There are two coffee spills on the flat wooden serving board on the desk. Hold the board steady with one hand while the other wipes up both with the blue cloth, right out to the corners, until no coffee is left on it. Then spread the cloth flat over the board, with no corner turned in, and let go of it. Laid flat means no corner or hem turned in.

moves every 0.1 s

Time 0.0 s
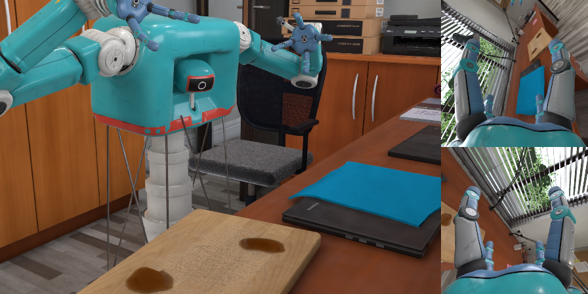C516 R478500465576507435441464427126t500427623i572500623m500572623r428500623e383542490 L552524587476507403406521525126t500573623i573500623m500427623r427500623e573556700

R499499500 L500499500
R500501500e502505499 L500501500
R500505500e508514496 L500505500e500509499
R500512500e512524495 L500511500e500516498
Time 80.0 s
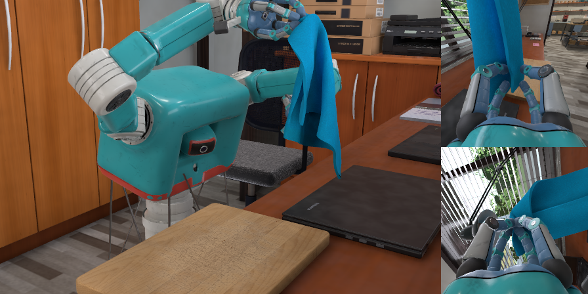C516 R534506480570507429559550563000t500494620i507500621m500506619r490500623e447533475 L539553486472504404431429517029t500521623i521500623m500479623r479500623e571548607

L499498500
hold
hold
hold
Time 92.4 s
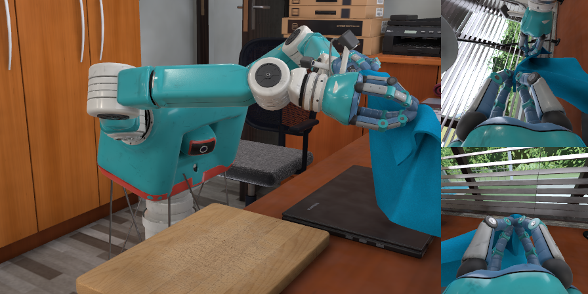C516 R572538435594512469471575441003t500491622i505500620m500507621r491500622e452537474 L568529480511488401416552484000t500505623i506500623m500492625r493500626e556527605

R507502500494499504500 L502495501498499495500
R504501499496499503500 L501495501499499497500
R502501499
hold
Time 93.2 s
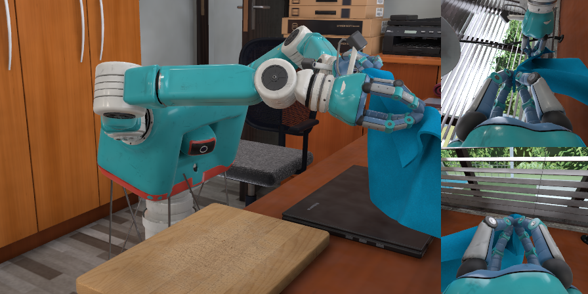C516 R575539436594514470469570436003t500490622i505500621m500507621r491500622e455537474 L569528480512486402419556482000t500505623i506500623m500492625r493500626e556527604

hold
hold
hold
hold
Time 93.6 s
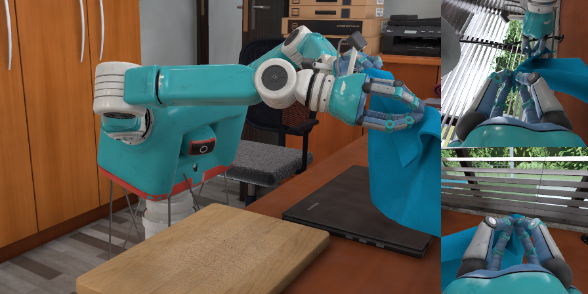C516 R575539436594514470469570436003t500490622i505500621m500507621r491500622e455537474 L569528480512486402419556482000t500505623i506500623m500492625r493500626e556527604

hold
hold
hold
hold
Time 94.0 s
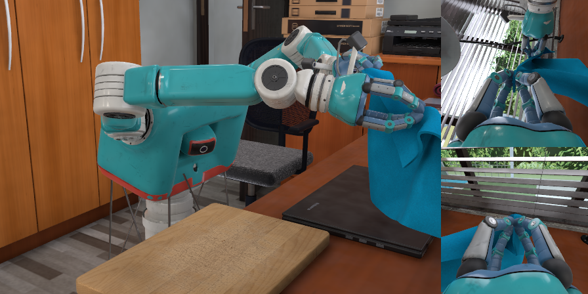C516 R575539436594514470469570436003t500490622i505500621m500507621r491500622e455537474 L569528480512486402419556482000t500505623i506500623m500492625r493500626e556527604

hold
hold
hold
hold
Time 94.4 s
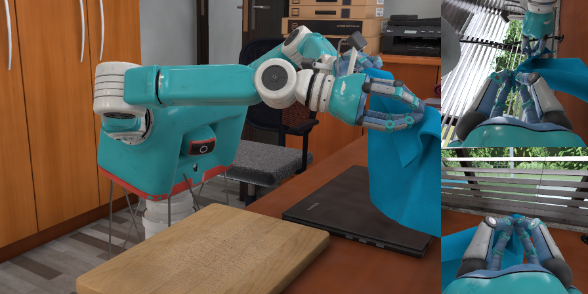C516 R575539436594514470469570436003t500490622i505500621m500507621r491500622e455537474 L569528480512486402419556482000t500505623i506500623m500492625r493500626e556527604

hold
hold
hold
hold
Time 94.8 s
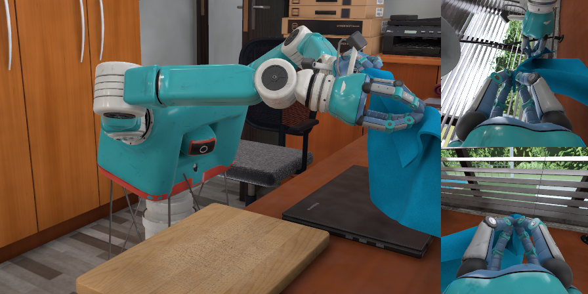C516 R575539436594514470469570436003t500490622i505500621m500507621r491500622e455537474 L569528480512486402419556482000t500505623i506500623m500492625r493500626e556527604

hold
hold
hold
hold
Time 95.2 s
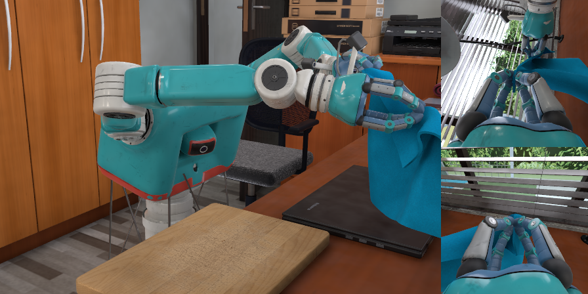C516 R575539436594514470469570436003t500490622i505500621m500507621r491500622e455537474 L569528480512486402419556482000t500505623i506500623m500492625r493500626e556527604

hold
hold
hold
hold
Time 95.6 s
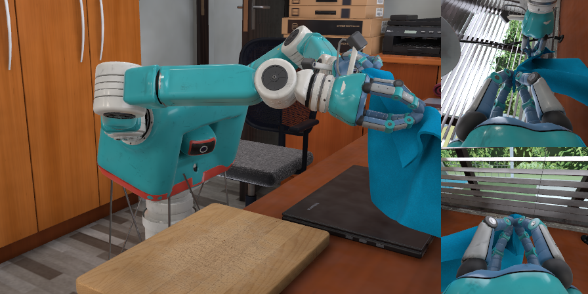C516 R575539436594514470469570436003t500490622i505500621m500507621r491500622e455537474 L569528480512486402419556482000t500505623i506500623m500492625r493500626e556527604

hold
R496502500499501501500 L497499503500501500500
R493506502499501502500 L494503504500502499500
R487512505499501504500 L488509507501504500500
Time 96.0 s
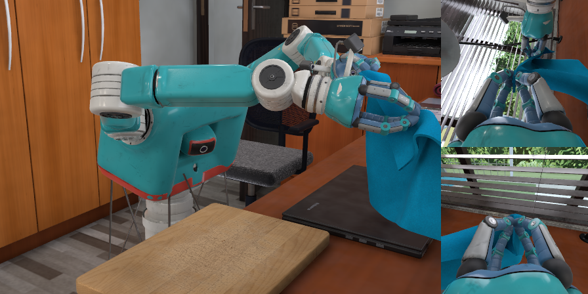C516 R573540436594515469468569436003t500490622i505500621m500507621r491500622e454537474 L568529480511486402420557483000t500505623i506500623m500492625r493500626e556527605

R482519508499501507500 L483515508502505500500
R477523510498502508500 L478519509502507500500e512503508
R475526511498502509500 L475523509502508500500e513507506
R473527511499502510500 L475525509502508499500e511508503
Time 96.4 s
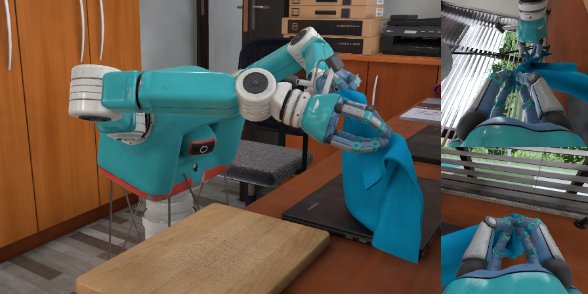C516 R565550440591525467459564435003t500490622i505500621m500507621r491500622e445538473 L560538483502489401419558492000t500505623i506500623m500492625r493500626e560528607

R471526510499502510500 L473524508503508499500e508507502
R469524507498502509500 L473523508503508500500
R468523505498502510500 L474524507503508500500
R467521503499502510500e475499503 L474524506503508499500
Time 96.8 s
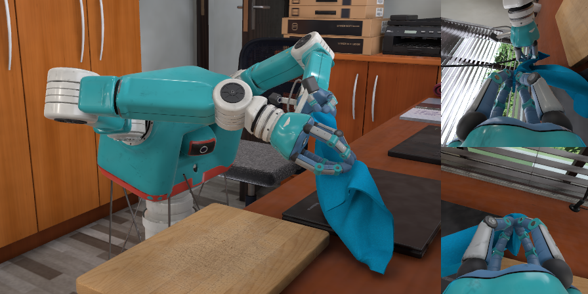C516 R552561443586536464449556435003t500490622i505500621m500507621r491500622e434539473 L548549486491493401419558503000t500505623i506500623m500492625r493500626e563531607

R465520504498501509500e474500504 L472524507503508499500
R463519504496500510500 L472523507502508499500
R460519503494498511500 L473523507503508499500
R456515503491495510500 L472521507503508499500
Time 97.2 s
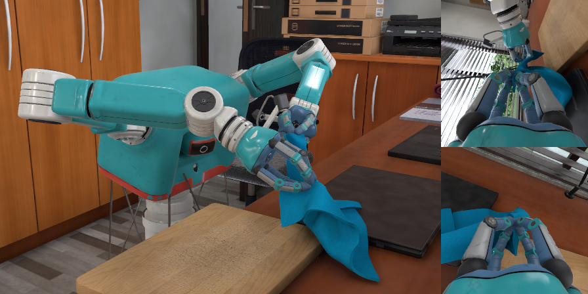C516 R534571445580547462442542430003t500490622i505500621m500507621r491500622e422540475 L535561488479498402421559516000t500505623i506500623m500492625r494500626e564536606

R452514504488493510500 L470520507503508500500
R450513505487492511500 L470520508503508500500
R450512507487492511500 L471520508503507499500
R448510509487492511500 L470519508503508499500
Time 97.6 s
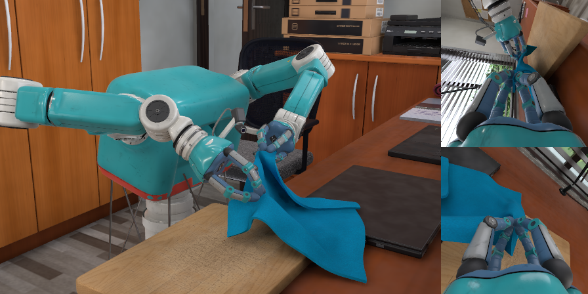C516 R514576447577551463447520418003t500490622i505500621m500507621r492500621e403544481 L522571490468502405424559527000t500505623i506500623m500492625r494500626e563540603

R447511510487492511500e456515527 L470518508503508499500
R446511512487492511500r539500458e456518532 L471519509503508499500
R446510513488492511500r539500459e458517536 L470519509503508499500
R450509514489493510500m500462458 L473516508502507500500e500516495
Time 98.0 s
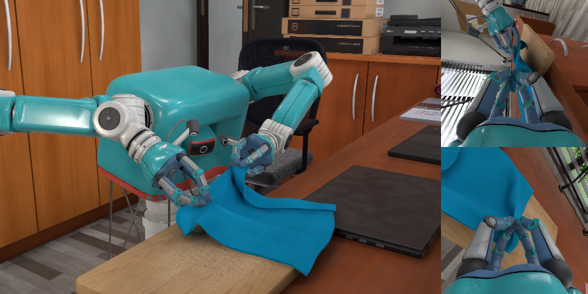C516 R491581452574555462456498410003t500490622i504500620m500507621r492500621e385551494 L509579493458506410428558538000t500506623i506500623m500492625r494500626e561544600

R458507513490494509500 L477513507502506500500e502518496
R470505509492495507500 L485510505502504499500e504516499
R480503504495497505500i466500461 L491506504501503499500m500543449
R489501502 L497501503
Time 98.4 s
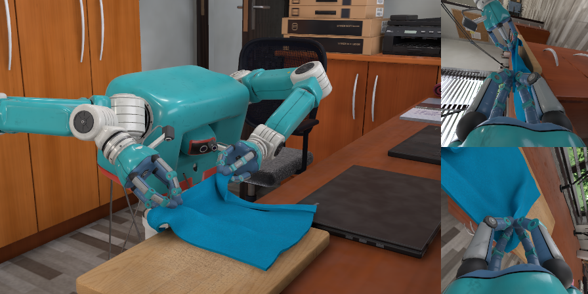C516 R481584456572557461461487409003t500490622i504500620m500507621r492500621e376554505 L502583494453508412430558543000t500506623i506500623m500492625r494500626e562550599

L500501502
L502499502501500500500
L502499502
hold
